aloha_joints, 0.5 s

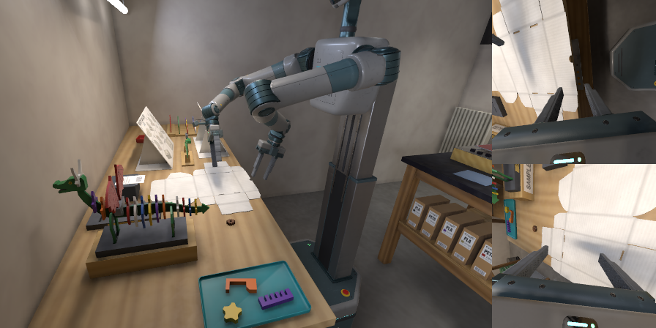R joints 61 44 -86 96 -87 50 -137, 581 -121 992, 0 57 -82, -1 -82 -57, 128. L joints 78 -2 -130 121 42 -79 49, 390 -30 942, 34 0 -94, -94 0 -34, 55. Torso joints 938. Base. Camera 786 983 1478, -28 -87 -40, -96 29 4
[1.367, -0.027, -2.264, 2.110, 0.740, -1.385, 0.850, 0.43, 1.068, 0.764, -1.494, 1.680, -1.525, 0.880, -2.389, 1.00, 0.938, 0.000, 0.000, 0.000]

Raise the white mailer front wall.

[1.369, -0.027, -2.263, 2.111, 0.741, -1.385, 0.850, 0.43, 1.086, 0.748, -1.517, 1.677, -1.536, 0.876, -2.368, 1.00, 0.938, 0.000, 0.000, 0.000]
